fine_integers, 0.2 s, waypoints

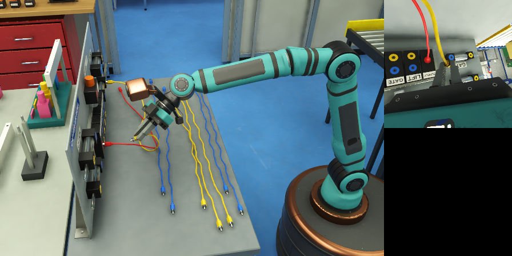R 910 298 1016, 61 55 -57, -67 74 0, 12. Camera 617 1256 1803, 9 -79 -61, -99 -11 0
91009,29776,101629,-7933,20621,4177,1237

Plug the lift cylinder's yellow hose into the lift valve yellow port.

92478,26658,101273,-5793,21182,3053,0
